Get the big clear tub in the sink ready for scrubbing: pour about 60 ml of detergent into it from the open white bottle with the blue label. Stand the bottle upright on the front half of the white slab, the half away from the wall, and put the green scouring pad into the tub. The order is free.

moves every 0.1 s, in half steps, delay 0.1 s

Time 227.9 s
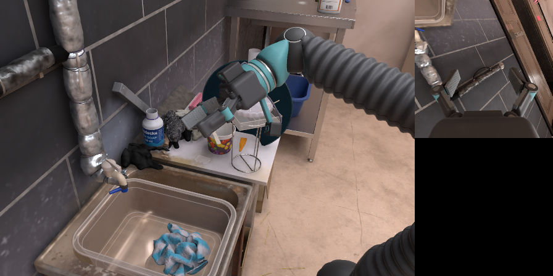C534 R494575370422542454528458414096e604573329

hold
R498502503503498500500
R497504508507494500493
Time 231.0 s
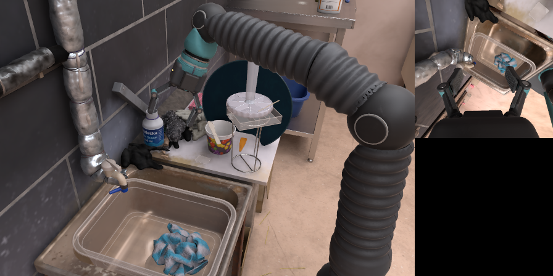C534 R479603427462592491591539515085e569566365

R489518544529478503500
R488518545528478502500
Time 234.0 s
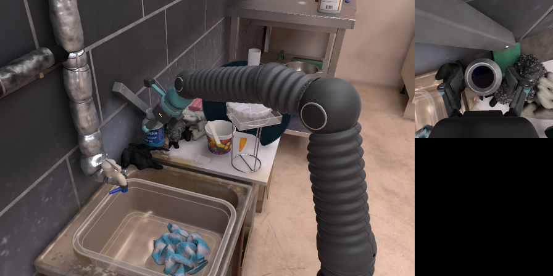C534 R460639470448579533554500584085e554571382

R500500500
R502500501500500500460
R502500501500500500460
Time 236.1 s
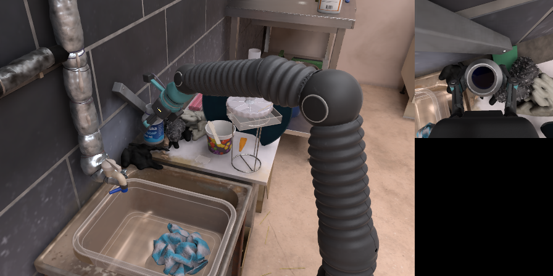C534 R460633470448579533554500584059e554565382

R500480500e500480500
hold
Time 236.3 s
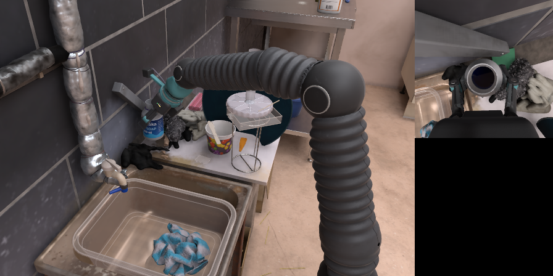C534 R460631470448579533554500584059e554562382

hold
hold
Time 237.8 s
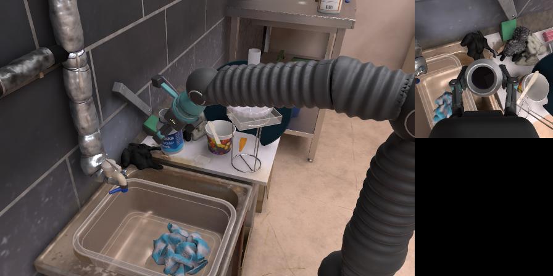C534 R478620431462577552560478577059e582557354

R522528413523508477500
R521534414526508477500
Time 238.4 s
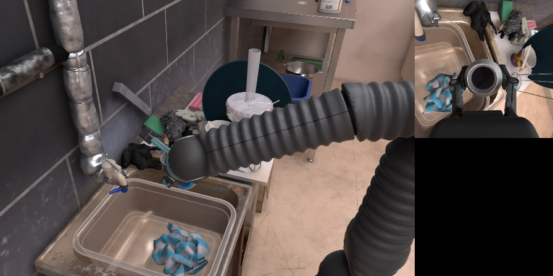C534 R484629404486564575555442560059e583557357

R485520455527504475500
R470514469525502474500
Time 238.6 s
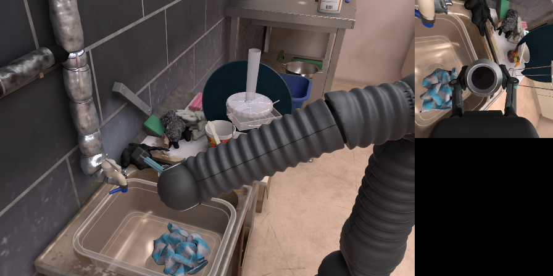C534 R483631399492557582550431553059e575557357

R464510478527502472500
R465510483528500473500
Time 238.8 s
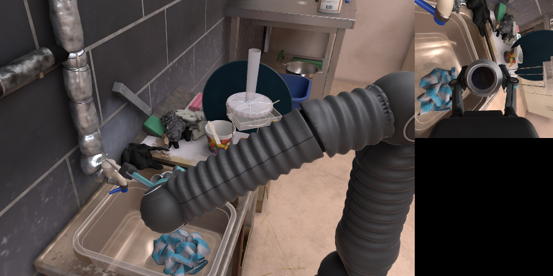C534 R479632397498550587543422545059e565557356

R467508484527500475500
R474506489523500477500
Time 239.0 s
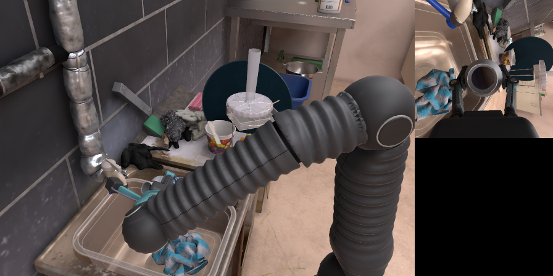C534 R476633395502540591535414537059e556559354

R481504492523500477500
R486504495525500478500
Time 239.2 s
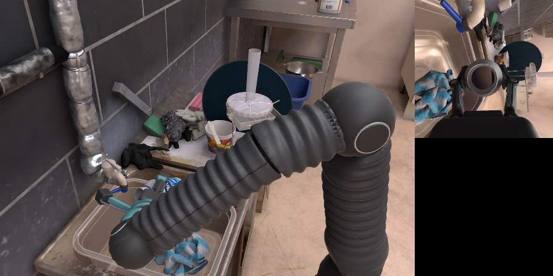C534 R473633394506532594528409530059e549561353

R488504496522500479500
R491500499518500481500
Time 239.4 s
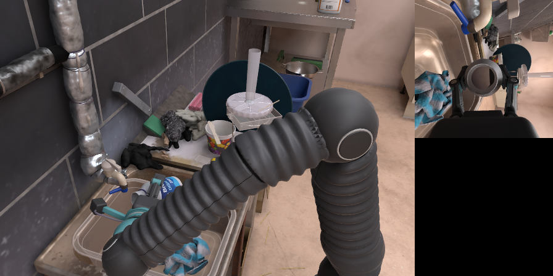C534 R472634394508524597520405522059e544562351

R494498498515500486500
R497496498512500489500
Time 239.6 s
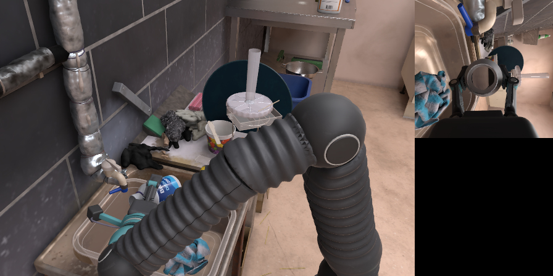C534 R471634394509518598515402516059e541563351

R500494500511500491500
R500494500507500493500
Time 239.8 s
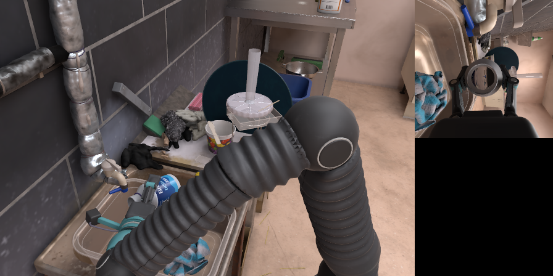C534 R471633393510513599511401512059e539564350

R500494500507500493500
R500494500507500493500
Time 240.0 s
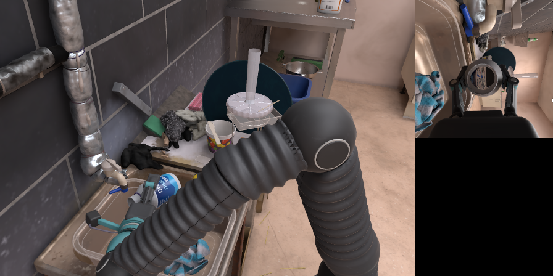C534 R471633393510511599509401510059e538564350

R500494500507500493500
R500494500507500493500
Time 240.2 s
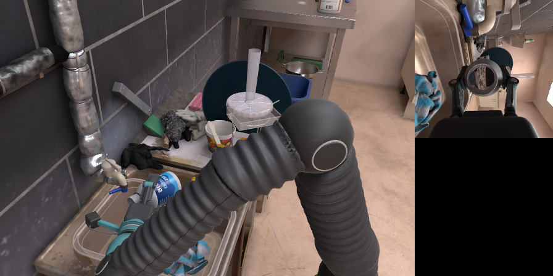C534 R471632393510508599506400507059e537565350

R498494499507500493500
R498494499507500493500
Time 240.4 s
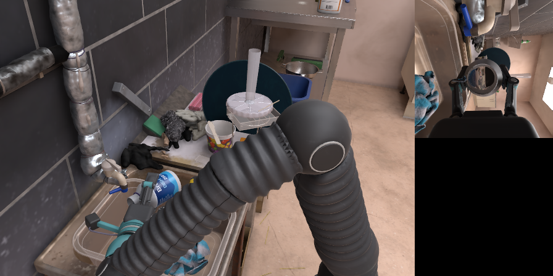C534 R471631393510505599504400504059e536565349

R500494500507500493500
R500494500509500494500
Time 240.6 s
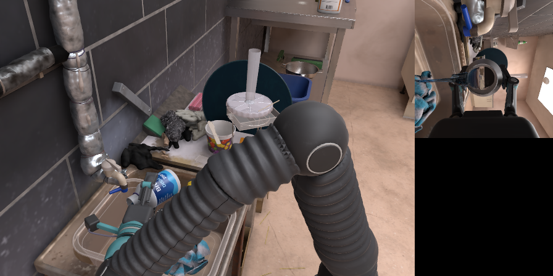C534 R471631393510502599501400502059e536566349

R498492499509500494500
R498494499507500493500
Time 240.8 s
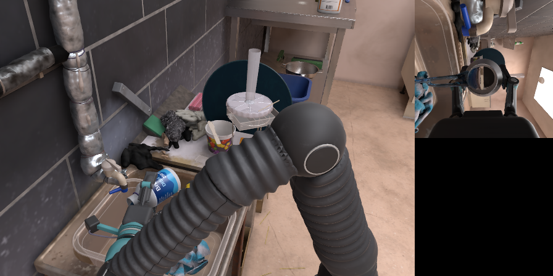C534 R471630393510498599499400498059e535566349

R498494499507500493500
R498494499507500493500
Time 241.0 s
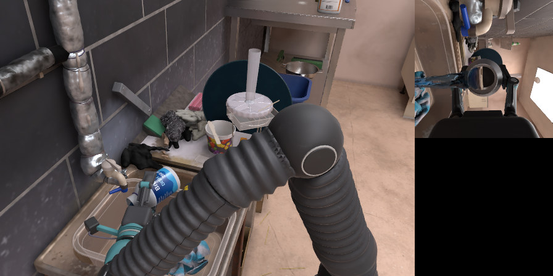C534 R471630393510495599496400496059e534566349

R498494499507500493500
R501496498506500495500
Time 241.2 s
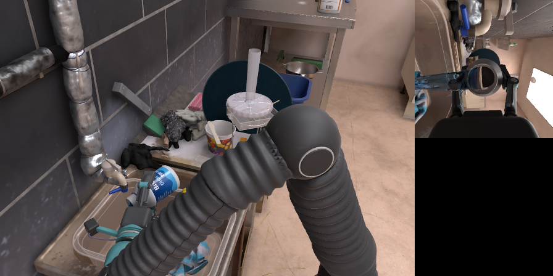C534 R470629393510492599493400493059e533567349

R501496498505500496500
R500498500502500497500
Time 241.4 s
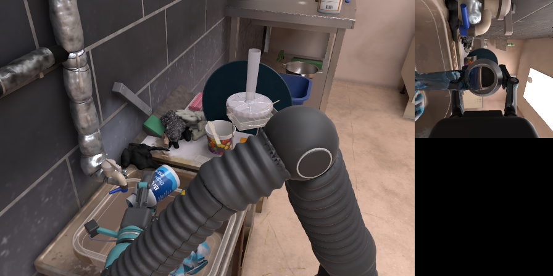C534 R471629393510490599492401491059e533567349

hold
hold
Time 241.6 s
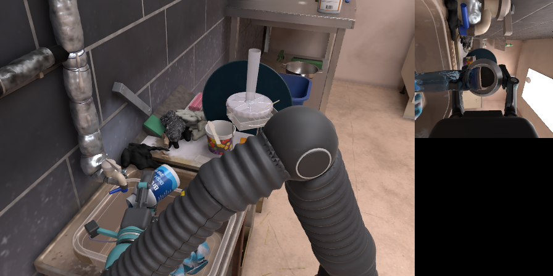C534 R470629393510490599491401491059e533567349

hold
hold
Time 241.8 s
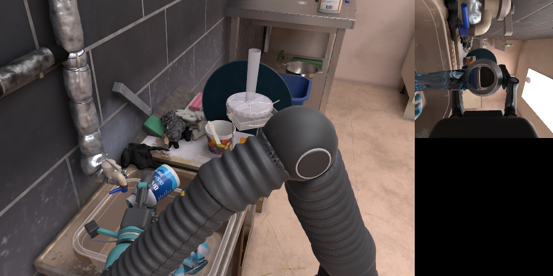C534 R470629393510490599491401491059e533567349

hold
hold
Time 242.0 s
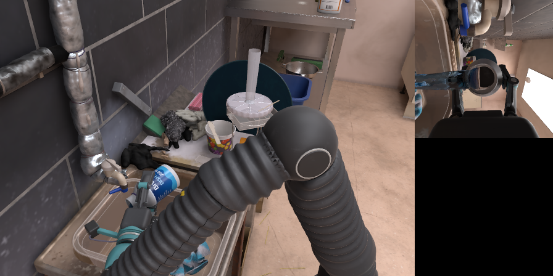C534 R470629393510490599491401491059e533567349

hold
hold
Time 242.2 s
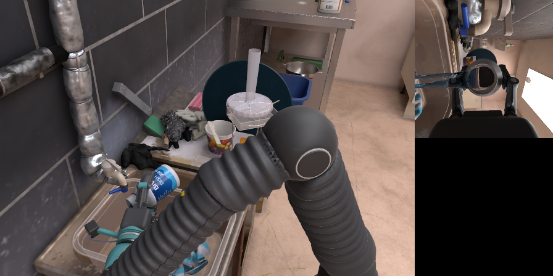C534 R470629393510490599491401491059e533567349

hold
hold
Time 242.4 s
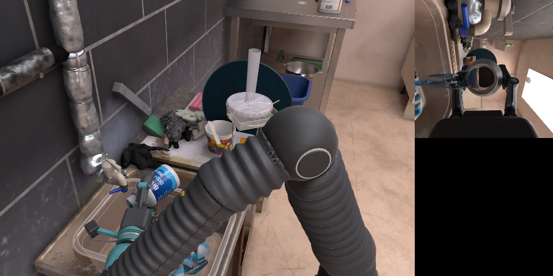C534 R470629393510490599491401491059e533567349

hold
hold
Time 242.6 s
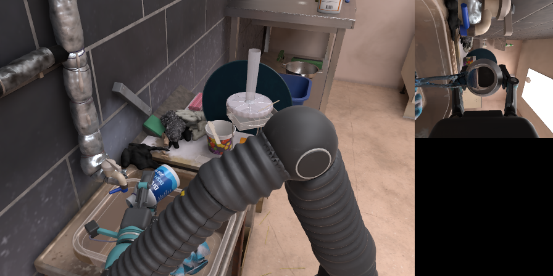C534 R470629393510490599491401491059e533567349

hold
hold
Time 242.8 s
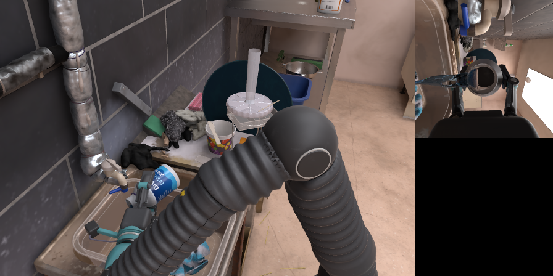C534 R470629393510490599491401491059e533567349

hold
hold
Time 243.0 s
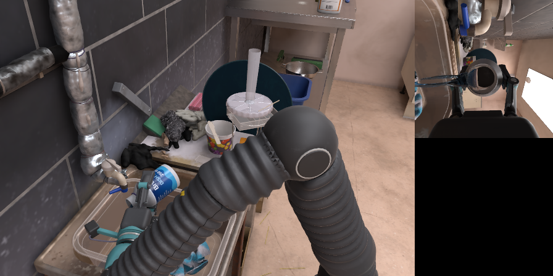C534 R470629393510490599491401491059e533567349

R500502500497500505500
R502506501492500509500
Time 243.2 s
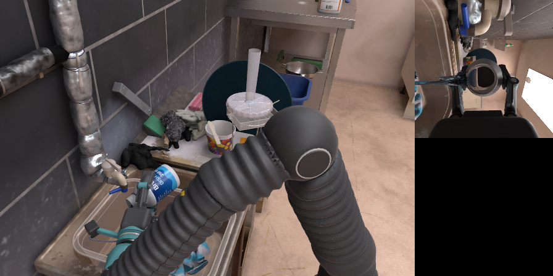C534 R470629393510491599492401492059e533567349

R503510502484500516500
R503514502478500521500
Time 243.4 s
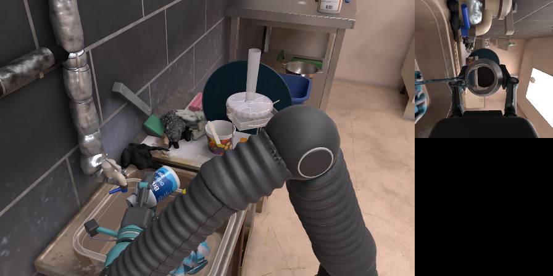C534 R471630393510497599498400497059e534566349

R502516504474500523500
R505516503473500525500
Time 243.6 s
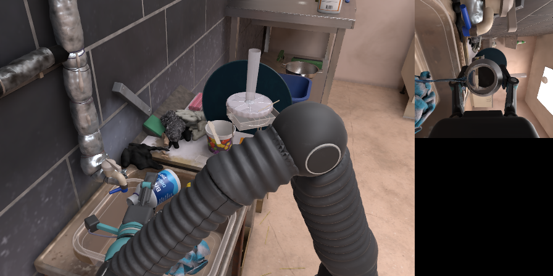C534 R471632393510507599506400506059e537565350

R508512503473500525500
R509508504473500525500
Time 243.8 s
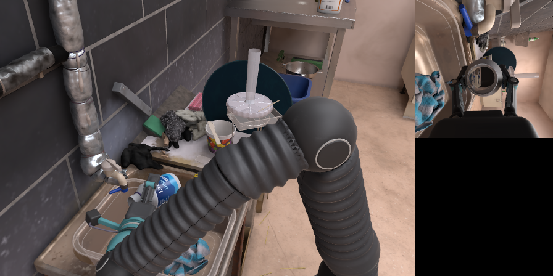C534 R472633393509518598516403516059e541563351

R510502507472500527500
R514492512472498527500
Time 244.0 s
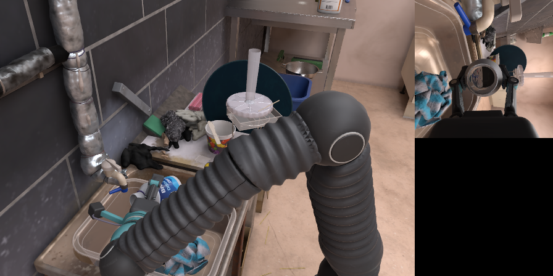C534 R473634394507529596525407526059e546561352

R519470525473498525500
R524448539475498526500
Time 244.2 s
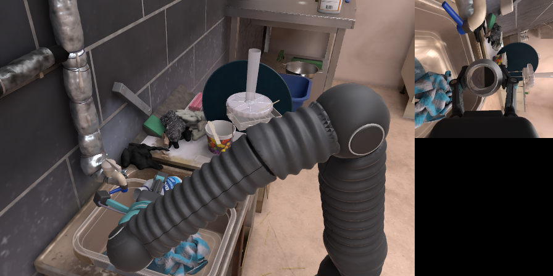C534 R475631397503538592534413535059e555559354

R531432551475496526500
R533422554476496524500
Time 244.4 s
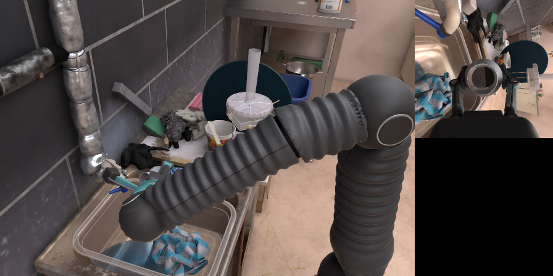C534 R478624402497547588542420544059e567557357

R533418557476496524500
R532418559477496526500
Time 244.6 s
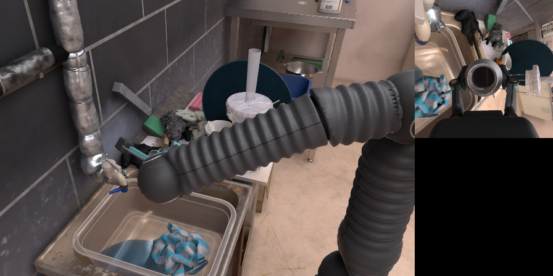C534 R481616408492555583548429552059e579557357

R535418558477496526500
R533418557477496526500
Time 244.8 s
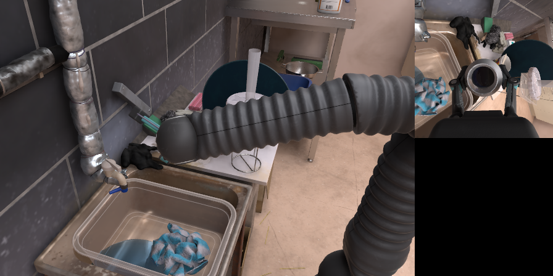C534 R485607415485561578553439558059e588557356

R534418560477496523500
R534422563478496521500
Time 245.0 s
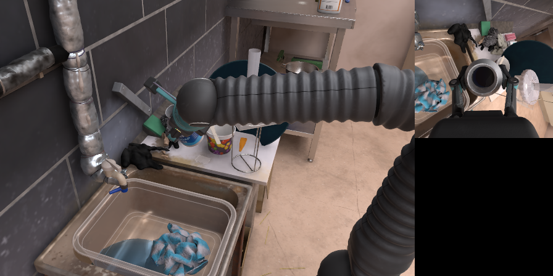C534 R488598421478566572557450565059e594558352

R539428566477494518500
R542434569477492516500
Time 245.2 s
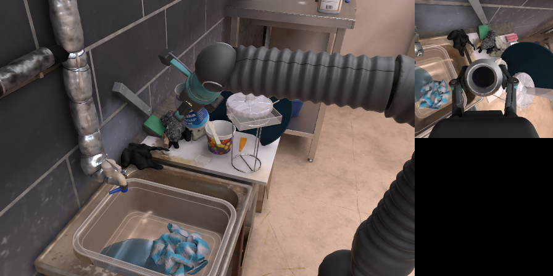C534 R492590428471571565559460570059e595559348

R543436571478490514500
R542438573481490513500
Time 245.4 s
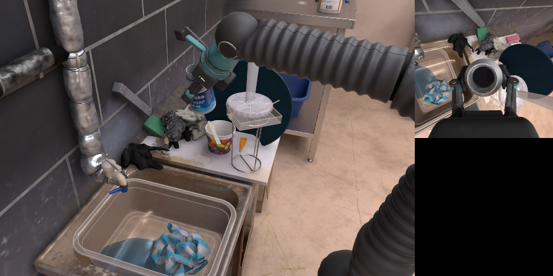C534 R497583436465574557558470575059e593559345

R543438574481490513500
R543438574479490512500
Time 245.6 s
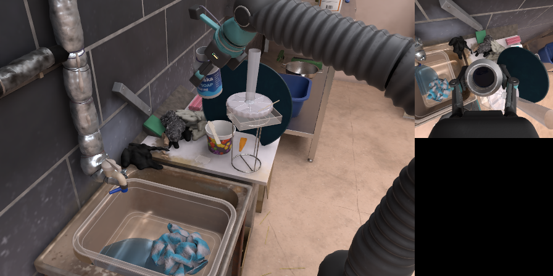C534 R502576444459576550557478579059e588558345

R543440574478490511500
R543442574479490512500
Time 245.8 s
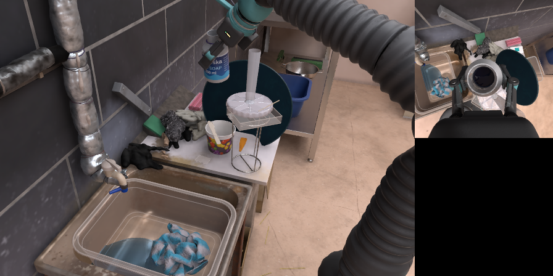C534 R507570452454578542554488583059e581557350

R551454570483496510500
R561470567487504508500
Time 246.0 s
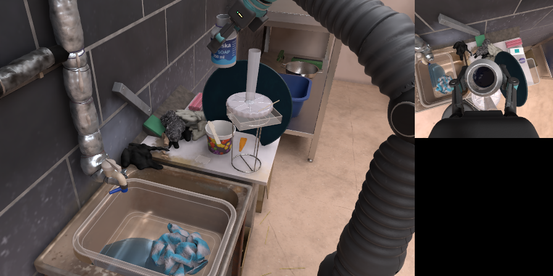C534 R512564460450579535553496585059e577557358

R574490561494514505500
R585506559499522502500
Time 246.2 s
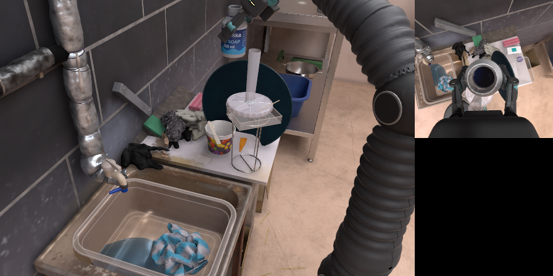C534 R520563466449579535556500583059e576557362

R590510556500526500500
R593514555500526497500
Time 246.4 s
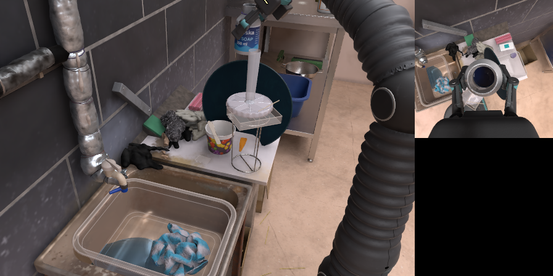C534 R530564473452579539564500577059e576557363

R593516555501526498500
R592518554501526498500
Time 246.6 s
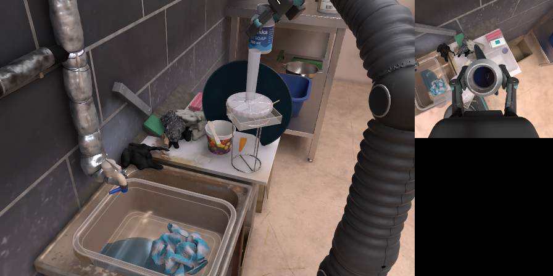C534 R540565479456579543570500571059e576557365

R587528551501520498500
R578542545
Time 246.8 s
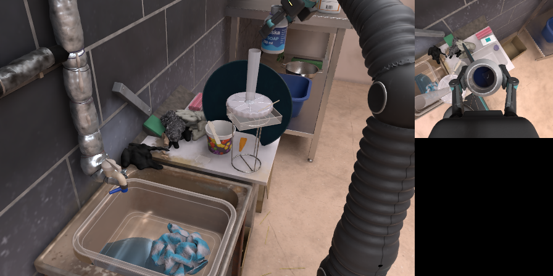C534 R550568484460579547576500566059e577557367

R569560538500498500500
R562576531498488499500
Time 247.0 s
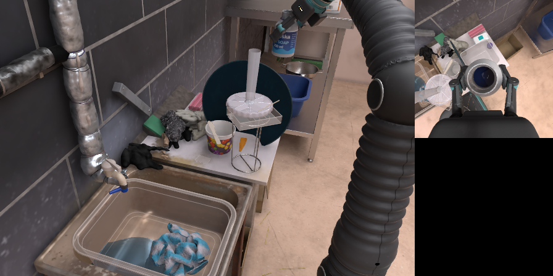C534 R557574488459578547575500566059e577557369

R552588524500482497500
R542594517501480498500
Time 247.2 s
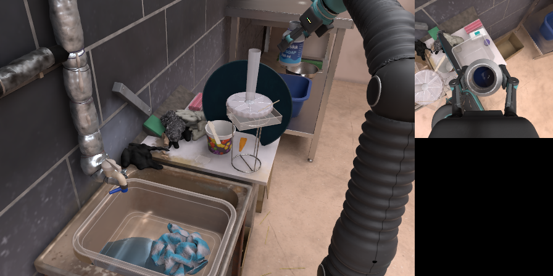C534 R563583491456579543570500571059e578558372

R532598510500478500500
R522604503498476499500
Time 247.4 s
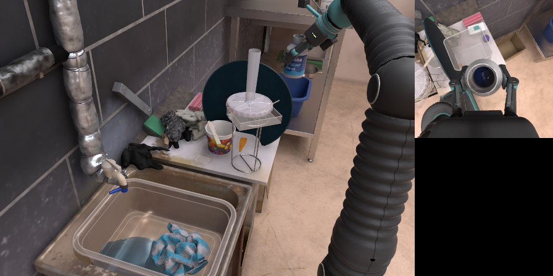C534 R567594492453579540564500576059e580558374

R517604500498474499500
R516606499500474500500
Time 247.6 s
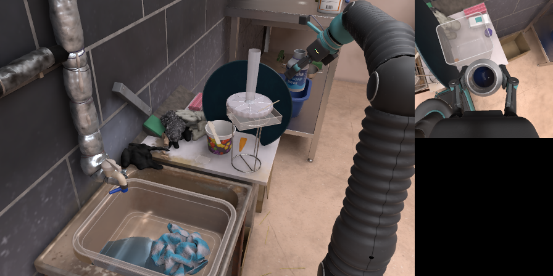C534 R569606492449579535557500582059e581559377

R516604499500474500500
R515600496501474498500
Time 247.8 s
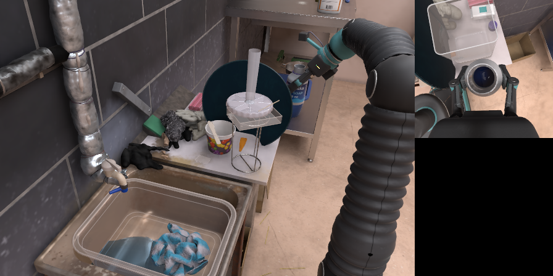C534 R570617492446579530548500588059e582560381

R512582496500478497500
R508560499498484499500
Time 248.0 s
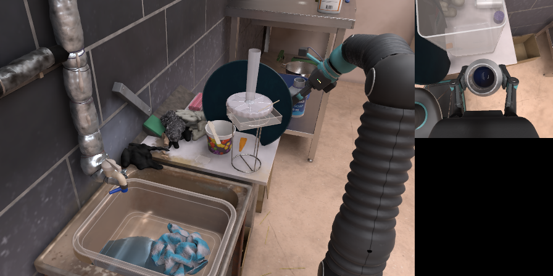C534 R571627492444579525540499591059e583561385

R506532499
R503510500500498500500
